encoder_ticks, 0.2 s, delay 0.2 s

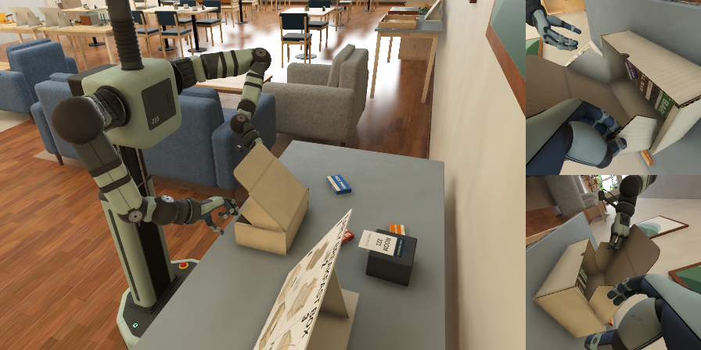R joints 123 42 -9 118 -50 -6 -120, 440 -193 138, 44 28 -85, 19 90 40, 52, tips 12 7 105, 20 72 105, 6 72 105, -8 34 55. L joints 98 45 47 132 -7 53 -147, 471 100 146, 75 22 -62, -26 96 2, 0, tips 12 -36 102, 19 -46 103, 4 -46 103, -9 -37 47. Torso joints 798. Base. Camera 854 -871 761, -35 78 -52, 92 38 -4
3447,2522,1947,3393,1480,1979,687,52,12,7,105,20,72,105,6,72,105,-8,34,55,3166,2565,2580,3552,1964,2646,376,0,12,-36,102,19,-46,103,4,-46,103,-9,-37,47,798,0,0,2048

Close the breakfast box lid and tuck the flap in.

3486,2456,1999,3317,1624,1973,1110,81,12,-8,104,20,86,105,6,87,105,-8,34,55,3161,2561,2580,3549,1958,2654,374,0,20,-67,81,17,-34,98,4,-35,97,-9,-36,47,798,0,0,2048
